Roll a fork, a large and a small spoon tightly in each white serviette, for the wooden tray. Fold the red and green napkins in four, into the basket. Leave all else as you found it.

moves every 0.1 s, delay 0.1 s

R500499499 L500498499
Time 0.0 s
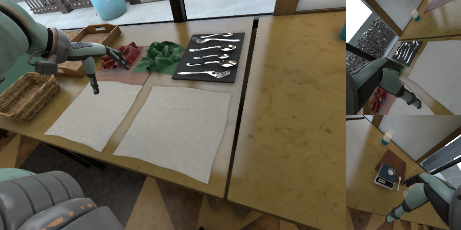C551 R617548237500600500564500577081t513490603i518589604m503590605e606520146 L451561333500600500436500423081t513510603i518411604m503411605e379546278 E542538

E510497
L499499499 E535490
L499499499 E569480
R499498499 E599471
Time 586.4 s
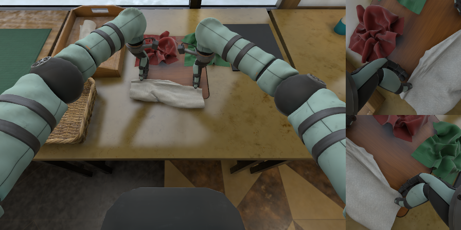C563 R527631352491577437511564576014t513526604i518553605m503552605e573575301 L476630360490577437489436424015t513474604i518447605m504447605e448567303 E500552

hold
Rm500504501
R501499500 L500497500
R501497504 L500496503501500500500
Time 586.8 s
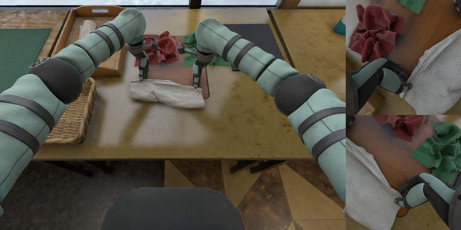C562 R527630352491577437511564576014t513526604i518553605m503552605e573575301 L475630360490577437489436424015t513474604i518447605m504447605e448567303 E500552

R501496506501500500500 L501496505
R500496506502500500500 L501496505502500499500
R501495506502500500500 L501494504
R501495506502500499500m500498499 L500495503502499500500e533487499
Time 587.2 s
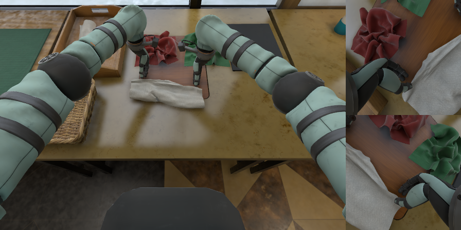C563 R527630355491578438511563577016t513526604i518553605m503556606e571573302 L476629363491578438488437423015t513474604i518447605m504447605e456564303 E500552

R501494504503500499500m500497499 L501494502503500500500e512495500
R502491500505499500500 L500491498505500500500e465511501
R502489498506499499500 L498489495507500499500e449517499
R502487497508498499500 L496486494508500498500e459512497
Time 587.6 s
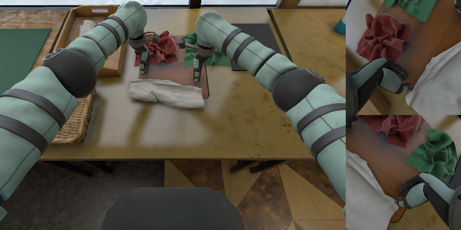C563 R528627357492581442511558581015t513526604i518553605m503553605e573572302 L476627365491581442489442420015t513474604i518447605m504447605e447566303 E500552

R503485495509498499500 L497485494509500498500
R504485495509498499500 L499484495509500499500
R504485496509498499500 L500483496509500499500
R505486495510497499500 L501486494510500498500
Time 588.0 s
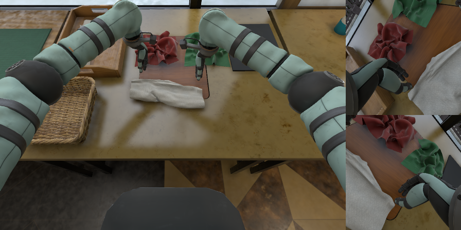C563 R530622356496589454509546588014t513526604i518553605m503553605e582572301 L476621364493589454487454412015t513474604i518447605m504447605e433568301 E500552

R506488493510497499500e517505493 L501488490511501497500
R508490491509497500500 L502489487511502497500
R509490490509497500500 L503490487510502498500
R509490491509497499500 L504490488510501498500
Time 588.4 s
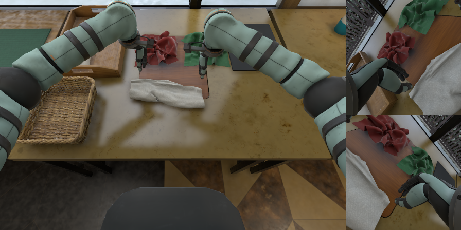C563 R533617354498595468505532595014t513526604i518553605m503553605e592574297 L477617361495595470484470406015t513474604i518447605m504447605e422570297 E500552

R509491491509496499500 L503490487511501498500
R508491491509496500500 L503490487511502498500
R508490490509497500500 L503490488511502498500
R506493493507498499500 L502492491508501498500
